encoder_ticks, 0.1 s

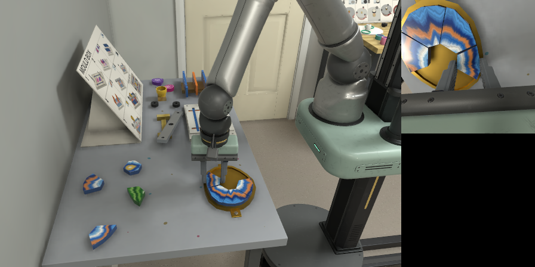R joints -11 34 18 115 -18 34 138, 457 199 24, 0 0 -100, 99 -13 0, 37. Torso joints 482. Camera 572 840 612, -10 -82 -57, -99 13 0
1925,2436,2251,3354,1844,2433,3622,37,482

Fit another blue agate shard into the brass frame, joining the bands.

1925,2436,2251,3354,1844,2433,3621,47,482
